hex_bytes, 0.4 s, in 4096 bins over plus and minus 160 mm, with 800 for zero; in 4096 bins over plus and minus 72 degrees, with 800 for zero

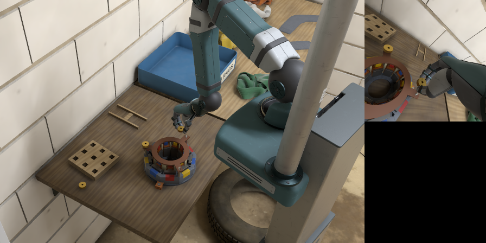R 51 1085 1120, 0 100 0, -63 0 78, 16, tips 15 30 124, 24 64 125, 6 60 125. Base. Camera 1214, 3 68 73, 100 -5 0

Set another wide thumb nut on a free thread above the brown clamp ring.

77475E8988007F6830FB78007E580E80080D80180080D800800800800
